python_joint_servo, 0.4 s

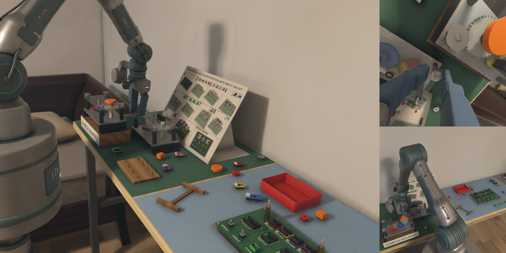R joints -42 35 110 15 36 -12, 388 377 903, -10 11 -99, -67 73 15, 30. Torso joints 199. Base. Camera 467 -1031 1363, 10 93 -35, 99 -9 5
arm.servo_j([-0.741, 0.614, 1.912, 0.259, 0.624, -0.209])
arm.gripper.move(0.030)
torso.move(0.199)
base.move(0.000, 0.000, 0.000)

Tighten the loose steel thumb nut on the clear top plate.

arm.servo_j([-0.757, 0.645, 1.849, 0.137, 0.766, -1.011])
